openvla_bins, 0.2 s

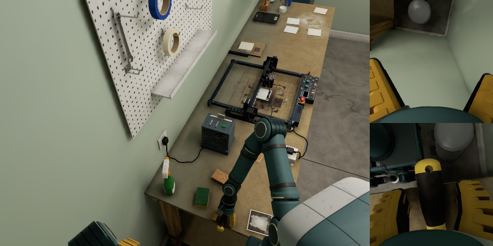R 183 467 1305, -14 91 39, -90 -28 33, 56. L -155 354 646, 6 66 75, -42 70 -58, 87. Camera 1321, -7 -66 -75

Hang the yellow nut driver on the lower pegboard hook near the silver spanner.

128 129 128 128 128 128 160 128 128 128 128 128 128 254
